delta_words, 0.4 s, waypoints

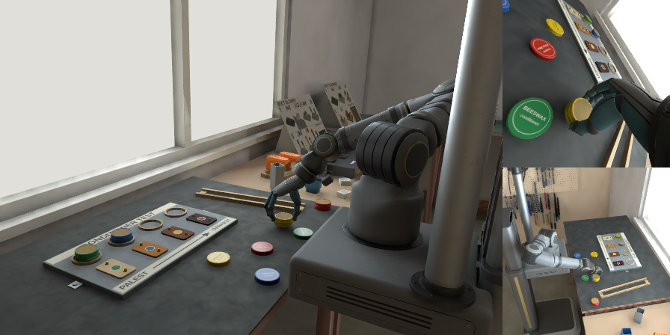R 94 425 993, 0 100 0, -100 0 -1, 42, tips 13 11 105, 18 66 105, 3 65 105. Base. Camera 453, 1 28 96, 100 -2 0

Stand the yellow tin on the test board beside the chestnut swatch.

R left 61 up 37 near 7 ccw 1 close 15t501511499i500492499m500496499 B500500500
